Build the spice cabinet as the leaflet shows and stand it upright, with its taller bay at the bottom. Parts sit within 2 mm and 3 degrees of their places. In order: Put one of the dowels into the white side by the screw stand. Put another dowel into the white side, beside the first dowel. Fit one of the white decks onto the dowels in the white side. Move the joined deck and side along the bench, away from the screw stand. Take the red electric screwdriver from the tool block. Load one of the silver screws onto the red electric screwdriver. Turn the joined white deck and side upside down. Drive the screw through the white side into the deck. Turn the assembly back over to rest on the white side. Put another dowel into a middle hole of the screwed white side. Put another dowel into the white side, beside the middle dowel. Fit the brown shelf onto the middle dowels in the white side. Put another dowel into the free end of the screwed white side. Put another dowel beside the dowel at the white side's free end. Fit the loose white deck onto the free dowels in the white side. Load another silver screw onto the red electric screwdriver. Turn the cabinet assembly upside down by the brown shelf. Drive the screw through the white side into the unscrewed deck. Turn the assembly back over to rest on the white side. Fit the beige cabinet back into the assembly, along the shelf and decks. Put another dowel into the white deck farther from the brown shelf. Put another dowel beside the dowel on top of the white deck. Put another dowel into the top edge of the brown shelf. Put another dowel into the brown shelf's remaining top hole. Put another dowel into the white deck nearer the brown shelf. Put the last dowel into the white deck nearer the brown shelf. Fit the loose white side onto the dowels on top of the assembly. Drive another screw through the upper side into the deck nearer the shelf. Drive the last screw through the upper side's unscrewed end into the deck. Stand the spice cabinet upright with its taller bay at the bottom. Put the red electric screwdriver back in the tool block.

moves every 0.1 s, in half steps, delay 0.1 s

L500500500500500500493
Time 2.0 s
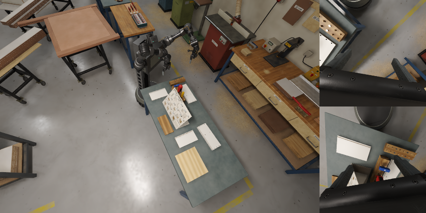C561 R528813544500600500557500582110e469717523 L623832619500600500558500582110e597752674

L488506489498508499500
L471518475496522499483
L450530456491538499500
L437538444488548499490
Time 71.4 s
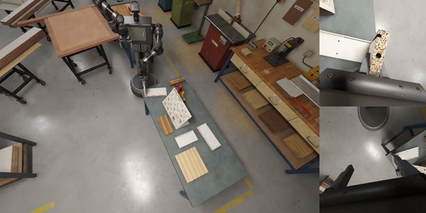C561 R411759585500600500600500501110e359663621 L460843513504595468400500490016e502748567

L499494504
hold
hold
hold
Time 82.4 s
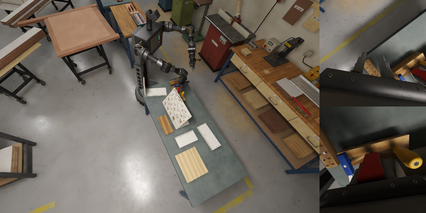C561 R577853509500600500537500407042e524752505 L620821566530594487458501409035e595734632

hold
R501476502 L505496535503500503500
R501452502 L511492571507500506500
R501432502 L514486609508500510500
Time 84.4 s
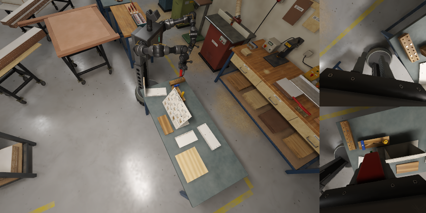C561 R567773518511599501545496411042e499696503 L611816631500600500458500409035e603724687

R465496622e497478519 L500500500
R472532617
R481562607501500502500
R489590589500502504500
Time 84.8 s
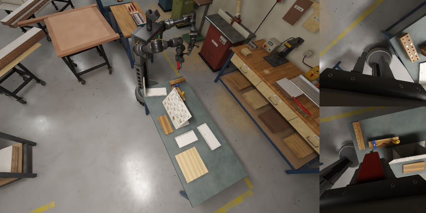C561 R562775538511599502545496411042e502695506 L611816631500600500458500409035e603724687

R496606571500504506500
R502616558500506506500
R503620550500506506500
R504620546500506506500
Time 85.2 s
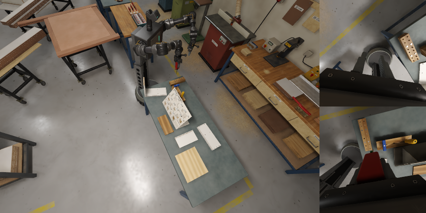C561 R561799553506600501542498409042e516708511 L611816631500600500458500409035e603724687

R504620546500506506500
R504618548499506507500
R504612546499506507500
R502598538500504504500
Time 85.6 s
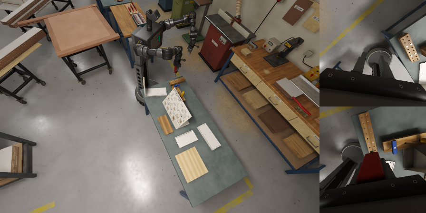C561 R562820561502600501539500408042e529725518 L611816631500600500458500409035e603724687

R502578525501502502500
R501562513501502502500
R499546503
R497526499
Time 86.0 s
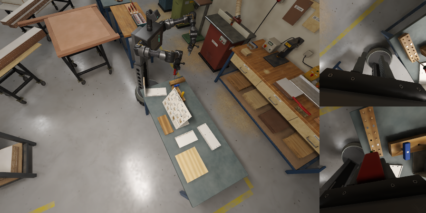C561 R563836565500600501537501407042e533737522 L611816631500600500458500409035e603724687

hold
hold
hold
hold
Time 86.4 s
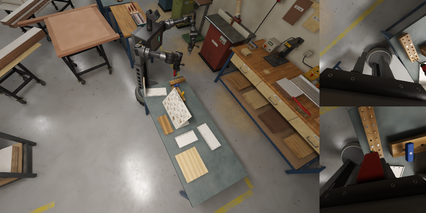C561 R563839565500600501537501407042e533738522 L611816631500600500458500409035e603724687

R500498500
R505498502
R508500503
R510498504
R510500504
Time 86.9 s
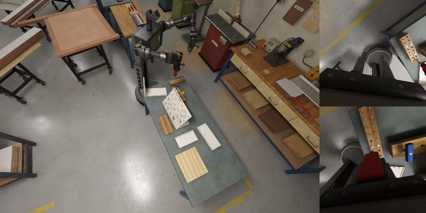C561 R564839566500600501537501407042e533738523 L611816631500600500458500409035e603724687

R506504504
R501508502
R499506498
R499504498
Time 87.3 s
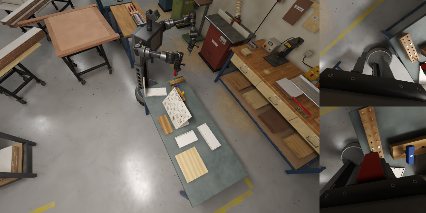C561 R565840566500600501537501407042e534739524 L611816631500600500458500409035e603724687

R500506500
R498508501
R498510501
R498510501
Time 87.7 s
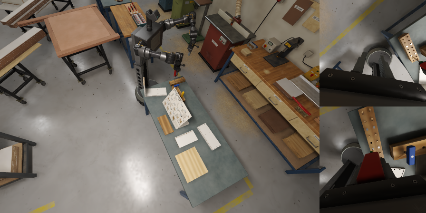C561 R565841566500600501537501407042e534740524 L611816631500600500458500409035e603724687

R500498500
R500496500
hold
hold
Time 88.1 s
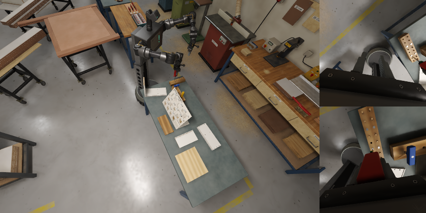C561 R565842566500600501537501407042e534740524 L611816631500600500458500409035e603724687

hold
hold
hold
R500500500
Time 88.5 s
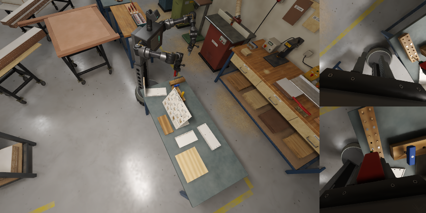C561 R565841566500600501537501407042e534740524 L611816631500600500458500409035e603724687

R500502500
R498504501
R498504501
R498504501
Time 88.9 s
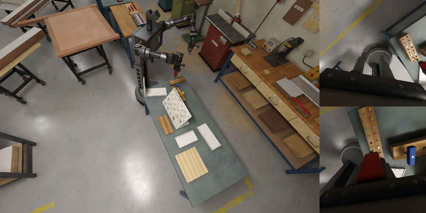C561 R565842566500600501537501407042e534741524 L611816631500600500458500409035e603724687

hold
hold
hold
hold
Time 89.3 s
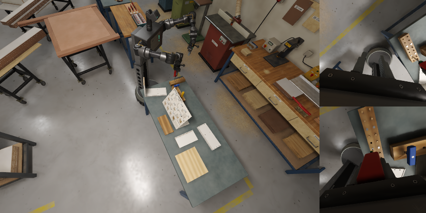C561 R565842566500600500537500407042e534741524 L611816631500600500458500409035e603724687

hold
R500494500
R500486500
R500476500
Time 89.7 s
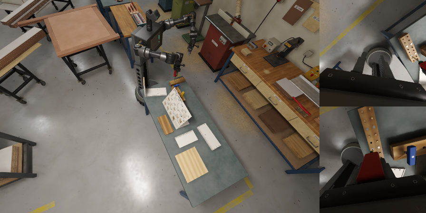C561 R565842566500600501537501407042e534740524 L611816631500600500458500409035e603724687

R500472500
R500468500
R500468500
R497466499
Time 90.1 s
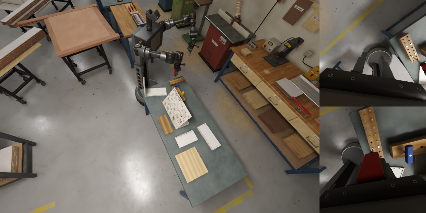C561 R565837566500600501537501407042e533736523 L611816631500600500458500409035e603724687

R500466500
R500464500
R500462500
R498456501
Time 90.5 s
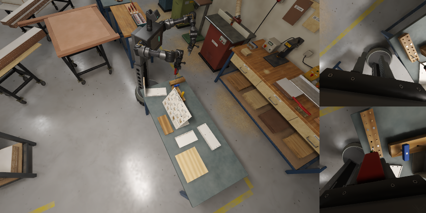C561 R565829566500600501537501407042e532732522 L611816631500600500458500409035e603724687

R500456500
R498470501
R500486500
hold
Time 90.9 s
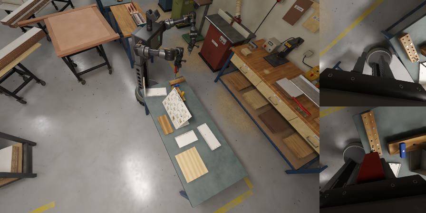C561 R565824566500600501537501407042e531727522 L611816631500600500458500409035e603724687

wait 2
R498498501
hold
R498500501
hold
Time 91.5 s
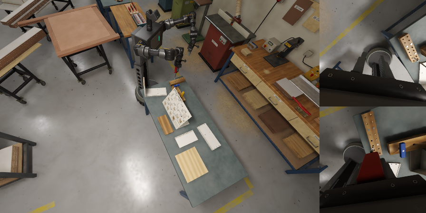C561 R565824566500600501537501407042e531728522 L611816631500600500458500409035e603724687

hold
hold
R498464501502500499500
R498430501
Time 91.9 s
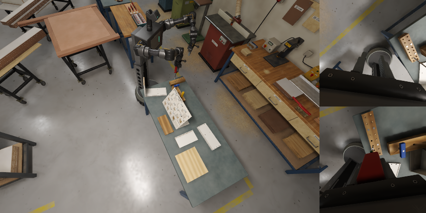C561 R565823566500600501537501407042e531727522 L611816631500600500458500409035e603724687

R500400500503502497500
R499396503e472430496
R499394503502502499500e470426501
R498394501e470428506
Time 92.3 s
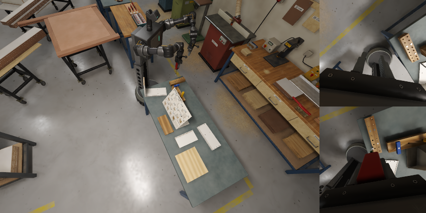C561 R565800566501600503536502407042e525713521 L611816631500600500458500409035e603724687

R500394500e469432508
R500394500500498500500e463422521
R500394500498498501500e459414532
R498398501e463422537
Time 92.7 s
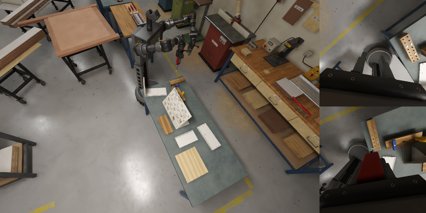C561 R565782566501600502537502407042e518698524 L611816631500600500458500409035e603724687

R498414501496500502500e470440532
R498438501e477454529
R500466500e484472519
Re493486509
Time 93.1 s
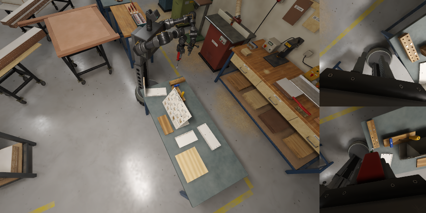C561 R565769567500600501537501407042e513688530 L611816631500600500458500409035e603724687

R499498498
hold
hold
B498500503
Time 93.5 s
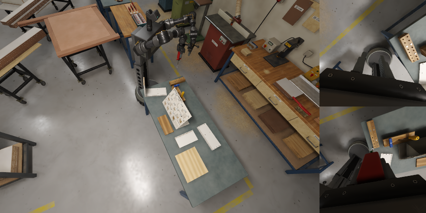C561 R565769566500600501537501407042e513688530 L611816631500600500458500409035e603724687

B493500512
B484500525
R496496506 L496498506 B475499539
R493492511 B468499551
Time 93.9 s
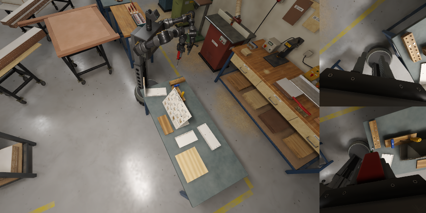C561 R564770574499600501542501409042e514688535 L606817641500600501463501407035e594724697

R492492513497498499500 L493496511 B461498562
R494494508 B456497569
L497498503 B451497576
B450496578
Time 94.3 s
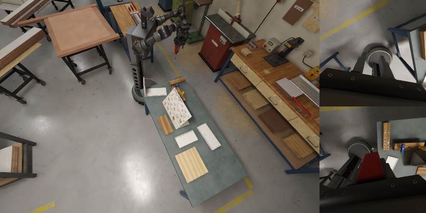C561 R556769603500600500560500420042e515688555 L584816677500600500482500402035e563724729

R497498496 B448496581
B449496579
B451496574
L498498498 B455497569
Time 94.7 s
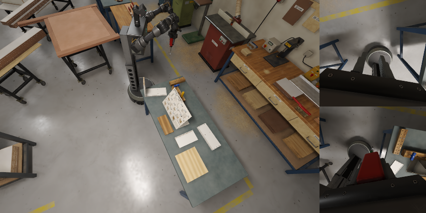C561 R537769636500600500578500437042e511688576 L546816715500600500508500400035e518724757

B460497561
B466498550
L505500495 B473499541
R505500495 L505500495 B481499527
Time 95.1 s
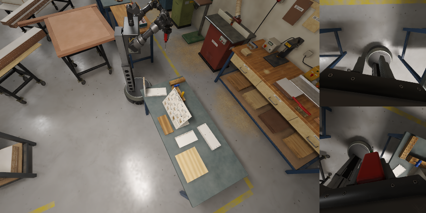C561 R524769650500600500585500448042e505688590 L522816729500600500520500402035e483724770

L505500495 B491499515
R506500493 L507502496 B498499503
B501499493
B500499484
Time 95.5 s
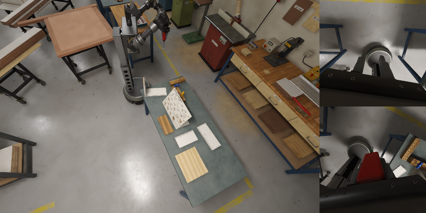C561 R522769651500600500586500449042e504688591 L520816731500600500522500402035e480724770

R501498498 B500499475
L495496497 B500499465
B500499457
R499498496502502500500 B500499449
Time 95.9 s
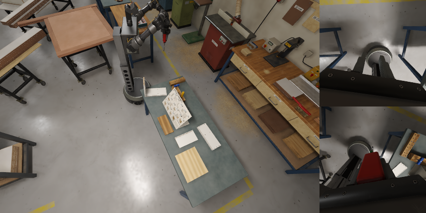C561 R523769641500600500581500442042e499688582 L527816719500600500513500401035e491724763

L503500496 B500499443
R503498496 B500499436
L500500496 B500499431
B500499425
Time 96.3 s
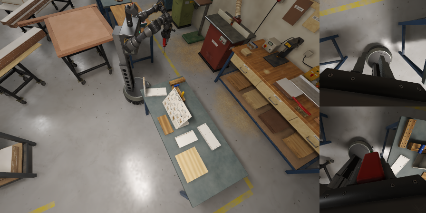C561 R522769619499600501569501428042e488688566 L540816696500600500495500400035e512724745

R496496498 B499499420
B499499418
B499499414
R498498498 B500499413
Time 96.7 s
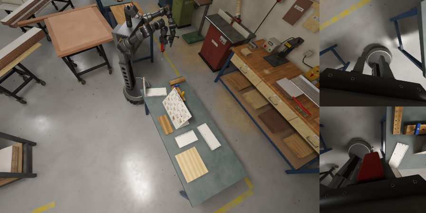C561 R514769593500600501550501413042e468688549 L550816663500600500472500404035e534724717

B500499413
B499499414
B499499415
L498498501 B499499417
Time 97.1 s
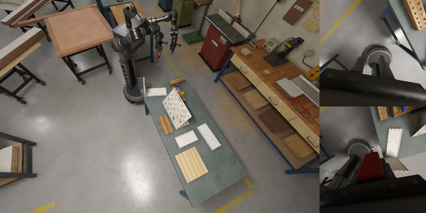C561 R499769567500600501527501404042e444688536 L552816627500600500449500414035e550724683

B499499419
B499499422
B499499426
B499499433
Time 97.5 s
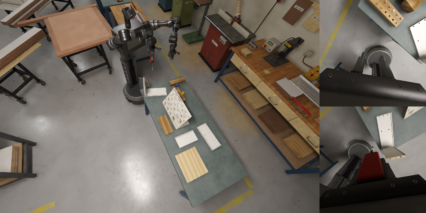C561 R481769548500600501505501400042e420688530 L545816594500600500431500427035e556724650

B499499439
L500498506 B499499446
R501496504 B499499453
B499499461
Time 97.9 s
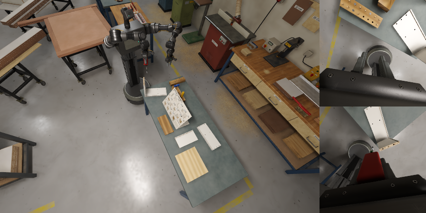C561 R466769538501600501489501401042e403688529 L536816573500600500421500439035e556724626

B500499469
L502500501 B500499478
R502498501 B499499487
R503498502499498502500 L502500504
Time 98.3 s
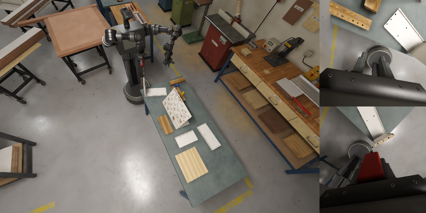C561 R459769533501600501482501402042e395688530 L532816564500600500417501445035e555724616

hold
hold
hold
hold
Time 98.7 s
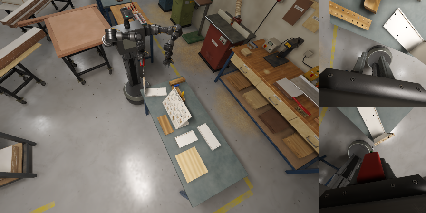C561 R459769534500600500483500401042e396688531 L532816565500600500416500445035e555724616

L479510495497502515500 B500500500
L459520492494502532500
L440530491490504547500
L431534489488504553500
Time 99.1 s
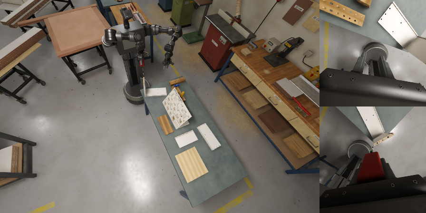C561 R458769534500600500483500401042e396688531 L525819563483598497417484447035e558730619

L424536489489502559500
L423532486490498562500
L425528485490494562500
L429526485491490560500
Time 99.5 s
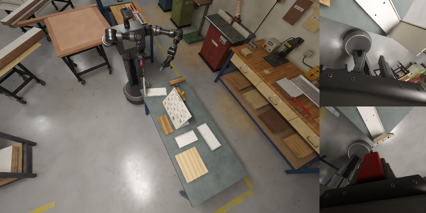C561 R459769534500600500483500401042e396688531 L510826561446583490431449449035e562745625

L431526487493486561500
L435524487495482561503
L439522485496478559500e498590530
L440520484499476559500
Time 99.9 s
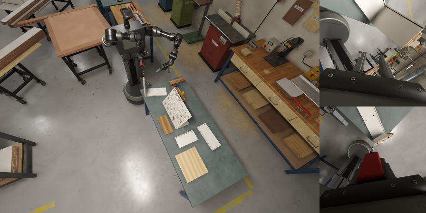C561 R459769534500600500483500401042e396688531 L498831558419555480463425445038e562762630

L440520484500474557500
L443520486503470554500
L446520486504468552500
L449520485506466554503
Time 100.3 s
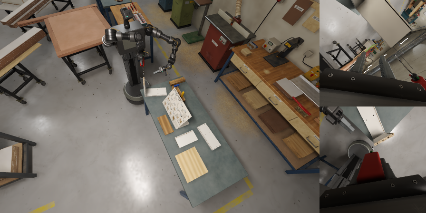C561 R459769534500600500483500401042e396688531 L486835554410520462508420440041e559781636

L452520485507464552500
L453522483508462550500
L456522483510460547500
L456522483513458547500
